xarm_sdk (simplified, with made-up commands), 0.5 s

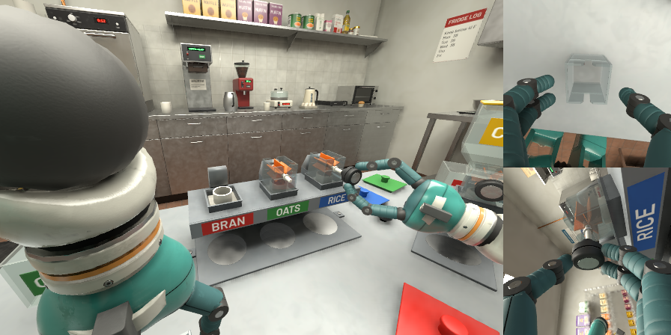R 533 -218 178, 68 72 15, -13 32 -94, 30, tips 0 -24 145, 12 24 146, -12 24 147. L 288 89 99, 1 0 -100, 44 -90 0, 73, tips 0 46 146, 12 -44 147, -12 -45 147. Base. Head 0 23. Camera 201 0 341, 92 0 -39, 0 -100 0
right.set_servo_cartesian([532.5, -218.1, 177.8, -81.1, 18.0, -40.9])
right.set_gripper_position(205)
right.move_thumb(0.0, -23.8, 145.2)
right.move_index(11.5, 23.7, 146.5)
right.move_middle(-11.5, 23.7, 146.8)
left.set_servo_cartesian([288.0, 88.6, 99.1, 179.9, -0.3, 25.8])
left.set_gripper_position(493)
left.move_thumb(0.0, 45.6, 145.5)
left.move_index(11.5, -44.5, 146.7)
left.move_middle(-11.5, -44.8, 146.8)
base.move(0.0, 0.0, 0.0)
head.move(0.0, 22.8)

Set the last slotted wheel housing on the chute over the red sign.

right.set_servo_cartesian([542.2, -213.8, 178.8, -80.8, 17.7, -41.3])
right.set_gripper_position(99)
right.move_thumb(0.0, -7.5, 139.0)
right.move_index(11.5, 11.2, 142.4)
right.move_middle(-11.5, 11.3, 142.8)
left.set_servo_cartesian([288.2, 87.9, 66.4, 179.9, -0.2, 26.6])
left.set_gripper_position(265)
left.move_thumb(0.0, 30.0, 145.5)
left.move_index(11.5, -28.8, 146.7)
left.move_middle(-11.5, -29.4, 146.8)
